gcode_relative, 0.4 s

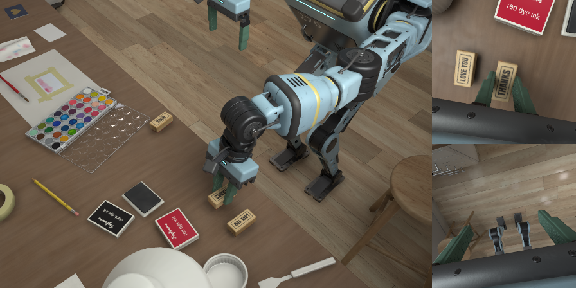R 497 -37 187, 0 0 -100, 0 -100 0, 110. L 778 272 47, 23 -1 -97, -2 -100 1, 29. Camera 1155 691 820, -44 -52 -73, -76 65 0

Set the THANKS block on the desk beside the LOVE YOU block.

T1 G91 G1 X0.0 Y-0.1 Z0.0
T2 G91 G1 X1.5 Y3.3 Z-15.7 A-0.1 B0.0 C0.5 S0.0
